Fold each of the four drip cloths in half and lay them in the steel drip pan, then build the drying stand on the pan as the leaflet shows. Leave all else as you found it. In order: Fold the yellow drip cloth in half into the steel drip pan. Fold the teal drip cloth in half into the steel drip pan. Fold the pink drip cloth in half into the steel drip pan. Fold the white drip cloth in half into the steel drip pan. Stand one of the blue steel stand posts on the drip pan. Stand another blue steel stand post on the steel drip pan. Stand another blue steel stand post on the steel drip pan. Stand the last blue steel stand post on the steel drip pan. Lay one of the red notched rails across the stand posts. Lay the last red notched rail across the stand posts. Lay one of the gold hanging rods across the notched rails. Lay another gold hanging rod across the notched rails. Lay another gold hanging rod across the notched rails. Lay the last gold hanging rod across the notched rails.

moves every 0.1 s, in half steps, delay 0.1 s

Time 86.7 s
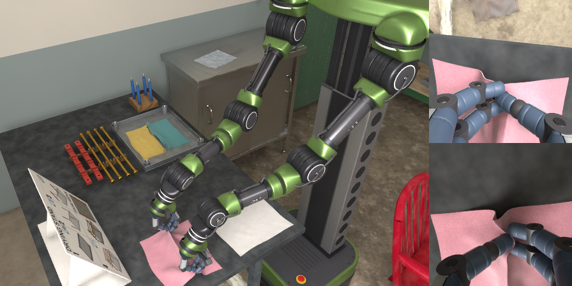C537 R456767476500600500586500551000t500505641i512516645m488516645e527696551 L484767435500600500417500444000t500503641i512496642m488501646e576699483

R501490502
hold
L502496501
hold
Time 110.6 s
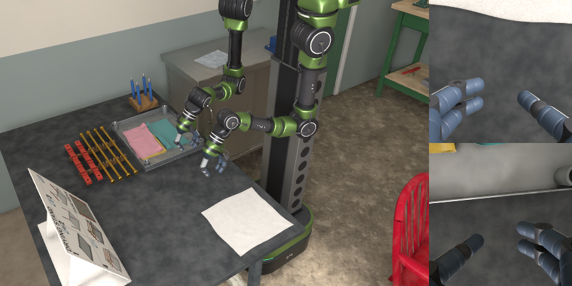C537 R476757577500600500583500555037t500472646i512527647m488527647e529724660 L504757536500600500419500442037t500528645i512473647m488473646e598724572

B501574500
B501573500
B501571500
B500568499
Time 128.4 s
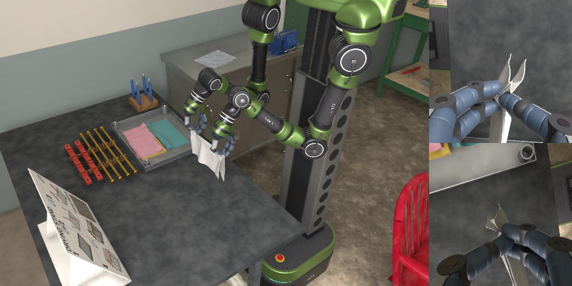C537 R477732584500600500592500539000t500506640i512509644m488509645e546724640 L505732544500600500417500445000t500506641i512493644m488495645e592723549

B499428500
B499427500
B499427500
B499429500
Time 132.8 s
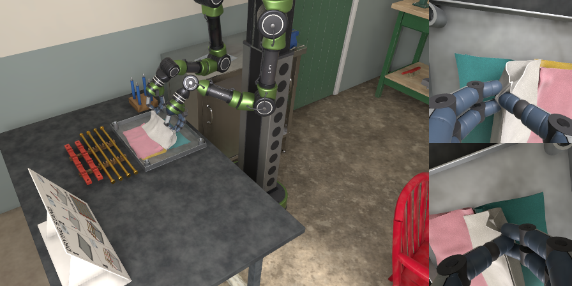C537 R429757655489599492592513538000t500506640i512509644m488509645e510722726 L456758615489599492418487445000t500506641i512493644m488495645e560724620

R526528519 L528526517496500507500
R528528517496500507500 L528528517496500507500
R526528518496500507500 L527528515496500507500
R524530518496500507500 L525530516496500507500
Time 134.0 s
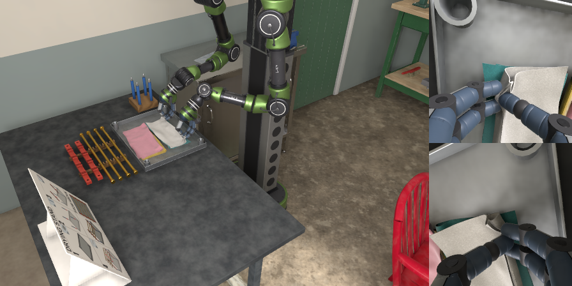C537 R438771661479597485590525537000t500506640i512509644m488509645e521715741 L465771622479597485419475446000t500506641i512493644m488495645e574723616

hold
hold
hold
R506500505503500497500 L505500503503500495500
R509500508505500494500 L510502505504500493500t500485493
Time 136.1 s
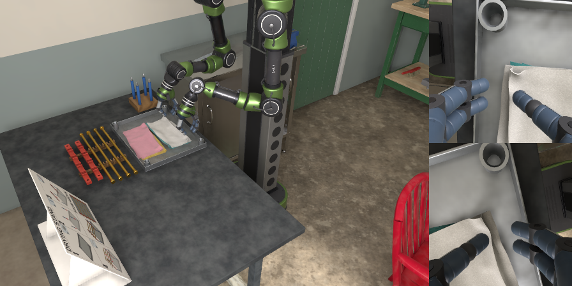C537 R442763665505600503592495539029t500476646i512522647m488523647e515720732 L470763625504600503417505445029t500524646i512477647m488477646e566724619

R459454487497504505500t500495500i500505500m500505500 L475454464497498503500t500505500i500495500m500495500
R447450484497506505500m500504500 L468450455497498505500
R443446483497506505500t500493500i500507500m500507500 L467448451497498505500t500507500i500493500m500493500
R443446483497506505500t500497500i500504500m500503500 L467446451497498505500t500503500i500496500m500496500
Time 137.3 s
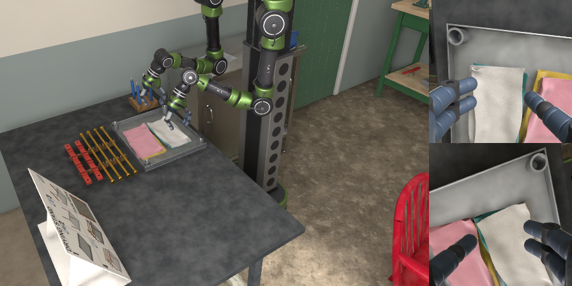C537 R426747660500600500594500534052t500465646i512534647m488534647e504723718 L460747610500600500418500443052t500535646i512466647m488466646e555724621

hold
hold
R502500499
hold
R502500499
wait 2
R499484504500506500500m500499500 L513498488500494500500t500502500i500498500m500498500
R496468507500510500500t500501500i500499500 L526496476500490500500t500504500i500496500m500496500
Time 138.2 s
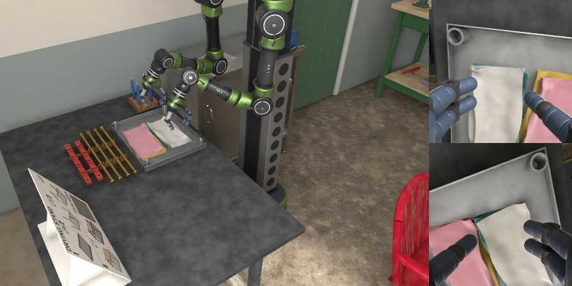C537 R426747660500600500594500534052t500465646i512534647m488534647e503724718 L461747610501600500418500443053t500536646i512466647m488466646e555724621

R493450510500516500500t500504499i500496499m500497499 L541492461500484500500
R491444513500518500500t500502500i500498500m500498500 L549492453501482502500t500504500i500496500m500496500
R488440518500522500500t500504499i500497499m500497499 L555490447498480501500t500503500i500496500m500496500
R485440521500524500500t500500501i500500501m500500501 L560492441498480501500t500504500i500496500m500496500
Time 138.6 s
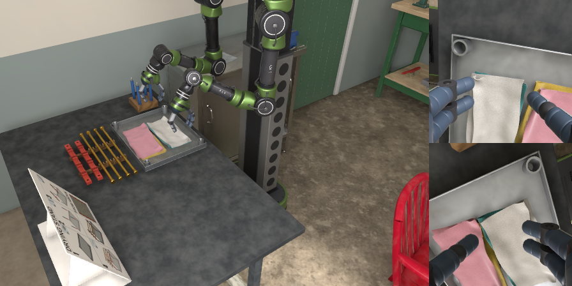C537 R425740661500600500597500526048t500467645i512532646m488532646e500724715 L467746604500600501423500437060t500540646i512462647m488462646e560724621

R482444524500526500500i500499500m500499500 L563490436498478501500t500504500i500496500m500496500
R481450526500526500500t500499500i500501500m500500501 L567490431500476500500t500504500i500496500m500496500
R478462531502528499500t500504499i500497499m500497499 L571490428500474500500t500505500i500495500m500495500
R476470534502528499500t500501500i500499500m500499500 L575488427500472500500
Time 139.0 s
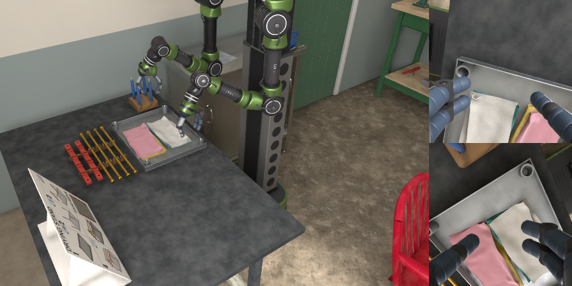C537 R422731665500600499599500511047t500467646i512531646m488532647e495724711 L477745593499600500431500427069t500544646i512457647m488457646e567724623

R474476539502530499500t500504500i500497500m500497500 L577488426498472499500t500506500i500494500m500494500
R470480542500532500500t500501500i500499500 L576488424498472499500t500504500i500496500m500496500
R468484547500532500500t500504499i500497500m500497500 L577488422498472499500t500506500i500493500m500493500
R466486549501532502500t500500501i500501500m500500501 L577488422500470500500t500504500i500496500m500496500
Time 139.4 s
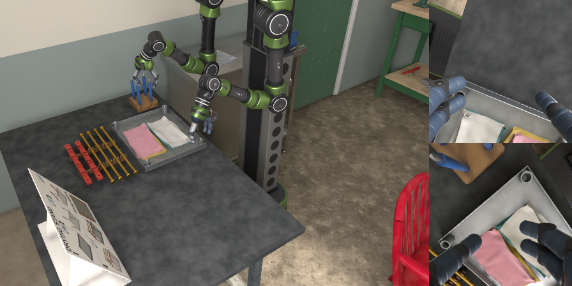C537 R417727671500600500600499494041t500471645i512529646m488529647e491724708 L489743581500600500444500417080t500549646i512452647m488452646e572723627

R466488549501532502500t500500501i500499500m500499500 L577488422500472500500t500506500i500493500m500493500
R467492551502532499500 L576488424499472498500i500496500m500496500
R466494549502530499500 L574490425498474499500t500506500i500494500m500494500
R466498549500528500500t500502499i500501500 L571490428498474499500
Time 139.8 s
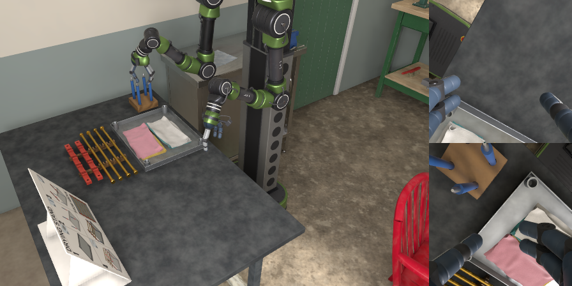C537 R410726680500600500597499474040t500471646i512528646m488528647e487724707 L503741567499600501460501409093t500556646i512445647m488445647e571723631

R468500547501528502500t500501499i500498500m500499500 L567490431498474499500t500506500i500494500m500494500
R470502546501526502500t500502499m500498500 L565490436498476499500
R470504542500526500500t500504500m500497500 L560490441498478499500t500505500i500495500m500495500
R474506539502522499500t500501500i500498500m500498500 L557492444498480501500t500505500i500495500m500495500
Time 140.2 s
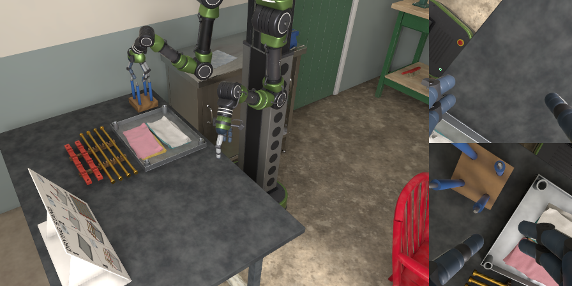C537 R405726687500600499592500461038t500472645i512527646m488527647e484723706 L513740557499600500471500404104t500561646i512440647m488440647e568723632

R475506536502520499500t500503500i500497500m500497500 L548492451500482500500
R480506531502516501500t500499500i500499500m500501500 L542494459500484500500i500498499m500498500
R488502522501512502500m500501500 L530494473
R495502512m500501500
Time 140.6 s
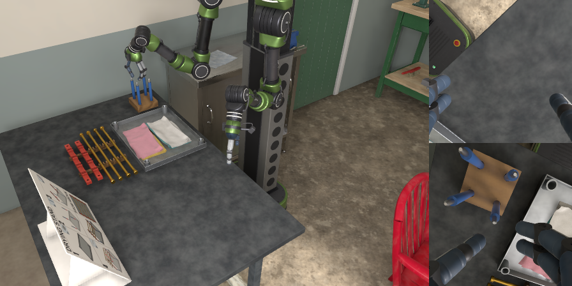C537 R401727692500600500587500451034t500474645i512525646m488525647e481723706 L520739549499600500481500402112t500566646i512436647m488436647e565723630

L507498496
hold
hold
R501508502
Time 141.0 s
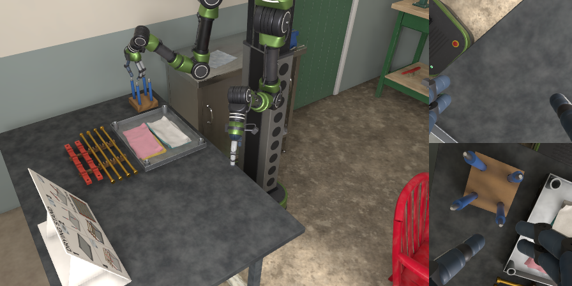C537 R401727693500600500586500449035t500474645i512525646m488526647e481723706 L522738548499600500482500402112t500566646i512436646m488436647e564723630

R499516502
R499528504
R499534504
R499540504
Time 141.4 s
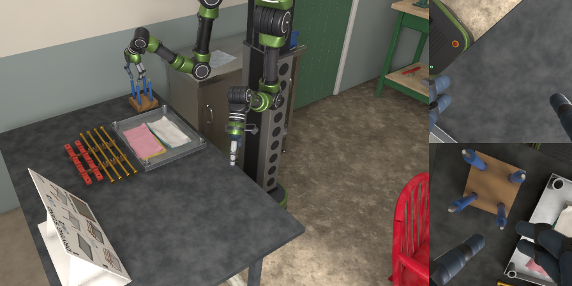C537 R400731694500600500586500449035t500474645i512525646m488526647e483723707 L521739548499600500482500402112t500566646i512436646m488436647e564723630

R501542502
R501544502
R502544501
R502544501
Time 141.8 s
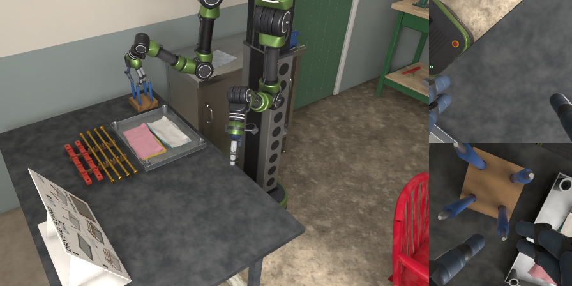C537 R400738694500600500586500449035t500474645i512525646m488526647e487724708 L522738548499600500482500402112t500566646i512436646m488436647e564723630

R502540501
R502536499
R502530499
hold
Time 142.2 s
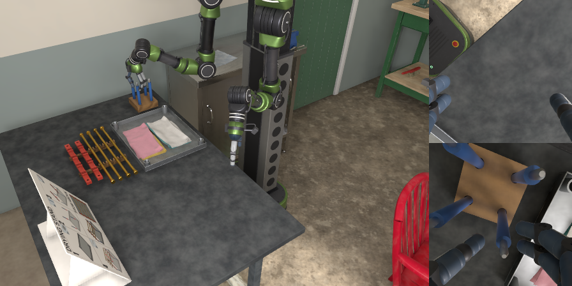C537 R400745694500600500586500449035t500474645i512525646m488526647e490724709 L522738548499600500482500402112t500566646i512436646m488436647e564723630

R502508501
hold
hold
hold
Rt500504500i500496500m500495500
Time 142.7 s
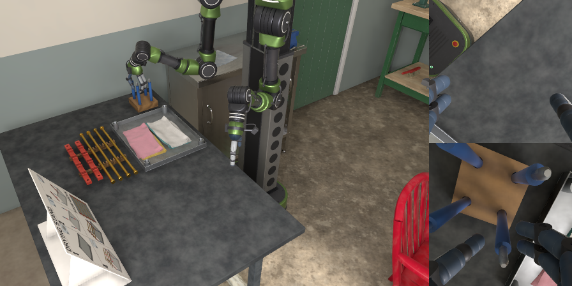C537 R400746694500600500586500449035t500474645i512525646m488526647e491724710 L522738548499600500482500402112t500566646i512436646m488436647e564723630

hold
Rt500504500i500496500m500495500
Rt500504500i500496500m500495500
Rt500504500i500496500m500495500
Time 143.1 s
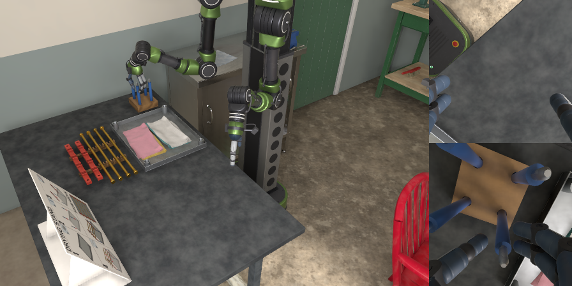C537 R400746694500600500586500449026t500478645i512521646m488521647e491724710 L522738548499600500482500402112t500566646i512436646m488436647e564723630

Rt500504500i500496500m500495500
Rt500504500i500496500m500495500
Rt500504500i500496500m500495500
Rt500504500i500496500m500495500
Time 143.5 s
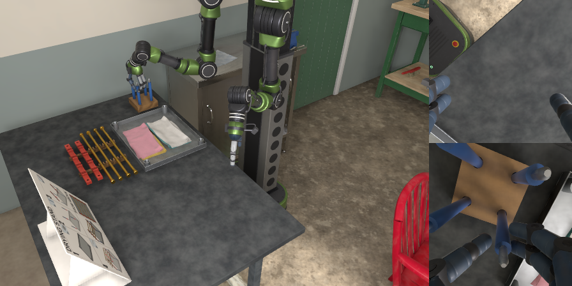C537 R400746694500600500586500449016t500483645i512517646m488515647e491724710 L522739548499600500482500402112t500566646i512436646m488436647e564723630

Rt500504500i500496500m500495500
Rt500504500i500496500m500495500
Rt500504500i500496500m500495500
Rt500499500i500496500m500495500
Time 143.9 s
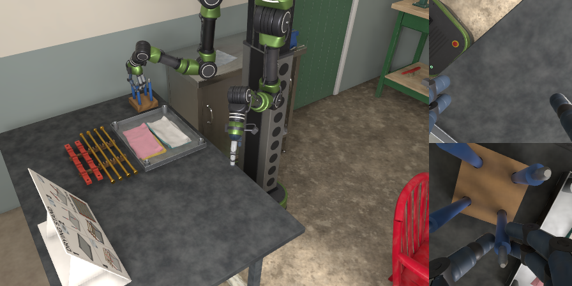C537 R400746694500600500586500449008t500487646i512513647m488510647e491724710 L522738548499600500482500402112t500566646i512436646m488436647e564723630

Rt500503499i500498499m500497499
Rt500511495i500493497m500493496
Rt500519491i500489495m500489494
Rt500519491i500487494m500488494
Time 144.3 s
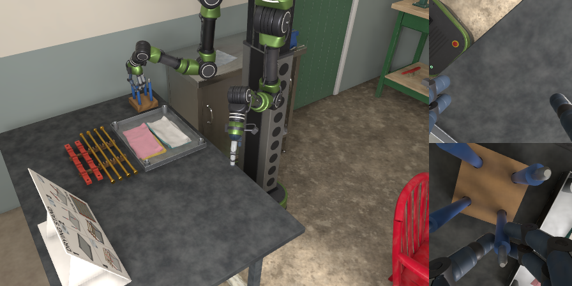C537 R400746694500600500586500449003t500489644i512513646m488506645e491724710 L521739548499600500482500402112t500566646i512436646m488436647e564723630

Ri500485494
Rt500515493i500483493m500492497
Ri500482492m500495498
hold
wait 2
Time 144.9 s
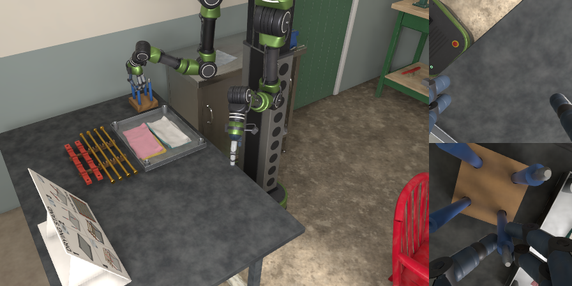C537 R400746694500600500586500449000t500491644i512513646m488502644e491724710 L521738548499600500482500402112t500566646i512436646m488436647e564723630

hold
R501498502
hold
Ri500481492m500497499
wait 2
R500486500
R502476499
R502468499
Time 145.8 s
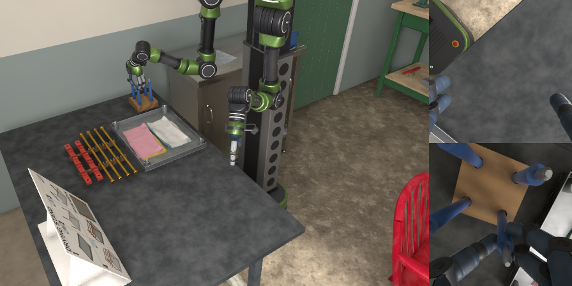C537 R400745694500600500586500449000t500490644i512513646m488503644e490724709 L522739548499600500482500402112t500566646i512436646m488436647e564723630

R502468501
R501466502
R501466502
R501464502
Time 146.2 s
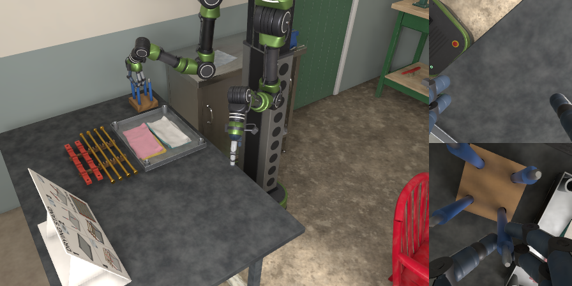C537 R400740694500600500586500449000t500490644i512513646m488503644e488724709 L521739548499600500482500402112t500566646i512436646m488436647e564723630

R502466499
R504466493i500480491m500498499
R507466481
R508466471
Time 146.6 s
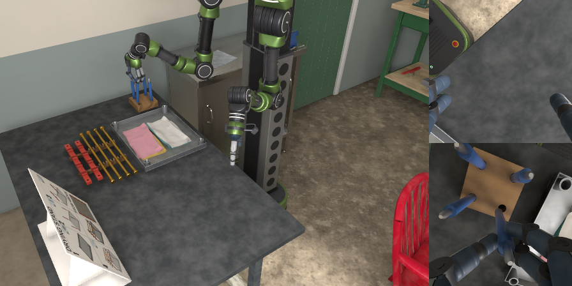C537 R400735693500600500586500449000t500491644i512513646m488503644e485723708 L521738548499600500482500402112t500566646i512436646m488436647e564723630

R510466462
R510472455500496500500
R513482451499494498500
R513490444499490498500
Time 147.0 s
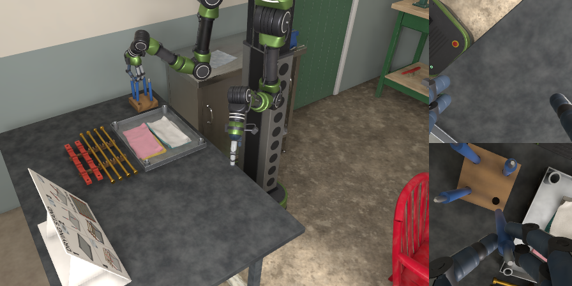C537 R402729686500600500587500451000t500491644i512513646m488503644e482723705 L521739548499600500482500402112t500566646i512436646m488436647e564723630

R514496440499486498500
R516498433500484500500i500479490m500498500
R516498427498482501500
R519498420498482501500
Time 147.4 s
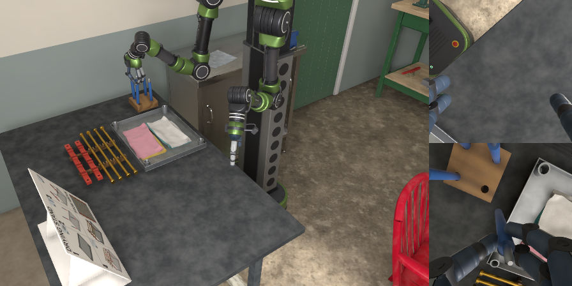C537 R404729675500600500591500458000t500491644i512513646m488503645e481723703 L521738548499600500482500402112t500566646i512436646m488436647e564723630

R519498415498480501500
R521498413500480500500
R520498409500478500500
R520498405500478500500
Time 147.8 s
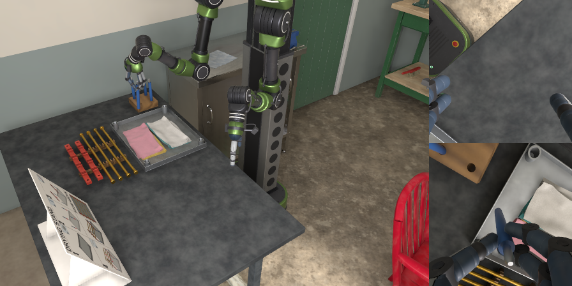C537 R407729661500600501595500469000t500491644i512513646m488503645e480722699 L522739548499600500482500402112t500566646i512436646m488436647e564723630

R521498400498478501500
R523498400498478499500
R525498397498478499500
R524498395498478501500
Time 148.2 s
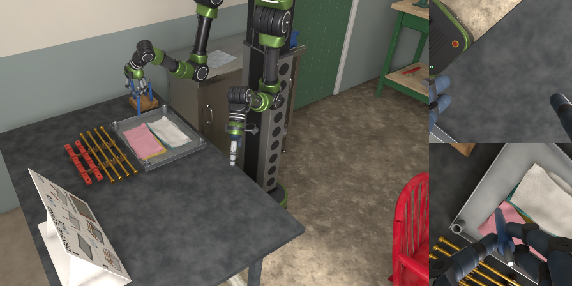C537 R410729646500600500598500479000t500491644i512513646m488503645e478721693 L522739548499600500482500402112t500566646i512436646m488436647e564723630

R523498393498478501500i500478489m500499500
R523498393498478501500
R523498393498476501500
R523498393500476500500
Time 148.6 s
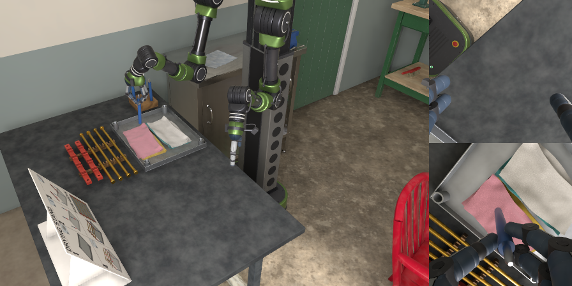C537 R414729628500600500600500492000t500491644i512513646m488503645e476718684 L522739548499600500482500402112t500566646i512436646m488436647e564723630

R524498395500478500500
R522496396498478501500
R523496400498480499500
R522496402498478499500
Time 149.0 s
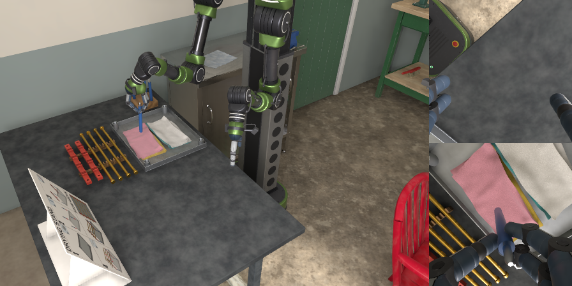C537 R417729611500600501600500505000t500491644i512513646m488503645e474714675 L522739547499600500482500402112t500566646i512436646m488436647e564723630

R521498407498480501500
R520498411498480501500
R519498415498482501500
R517496420498482501500
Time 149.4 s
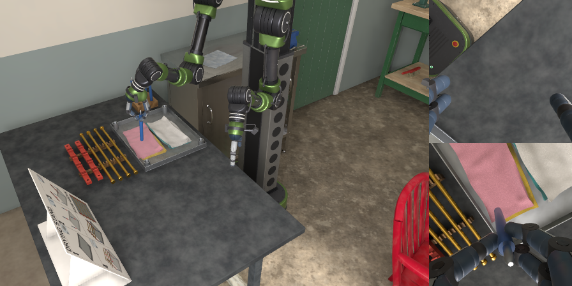C537 R421729595500600500599500516000t500491644i512513646m488503645e473710666 L522739547499600500482500402112t500566646i512436646m488436647e564723630

R518498424498484501500t500514493i500478488m500500501
R516500431498488501500
R515504435
R513508442
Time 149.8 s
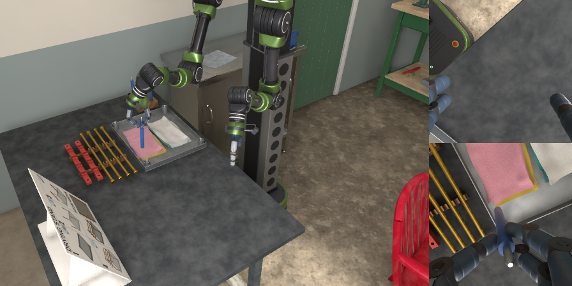C537 R423729582500600500597500525000t500491644i512513646m488503645e473705659 L522739547499600500482500402112t500566646i512436646m488436647e564723630

R512514449
R512514455
R510512462
R505506476
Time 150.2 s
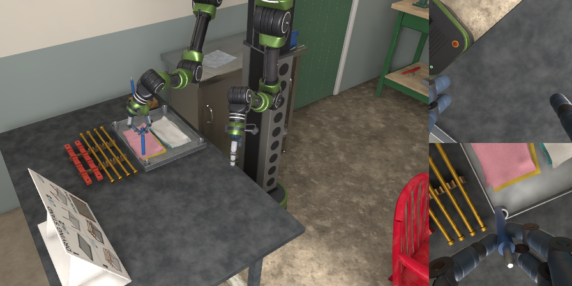C537 R425732573500600500597500525000t500491644i512513646m488503646e473701654 L522739547499600500482500402112t500566646i512436646m488436647e564723630

hold
hold
hold
hold
hold
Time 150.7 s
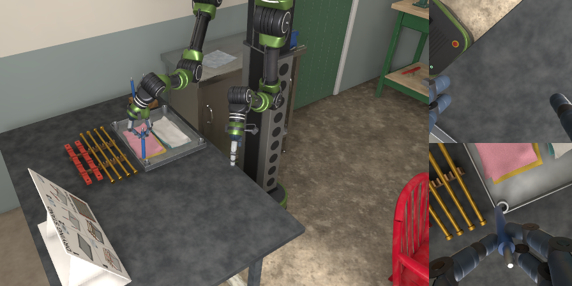C537 R426733571500600500597500525000t500491644i512513646m488503646e473701653 L522739547499600500482500402112t500566646i512436646m488436647e564723630

hold
R499498504
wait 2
R501500504501500498500t500513494
R501504504501500496500
R501506504500500494500
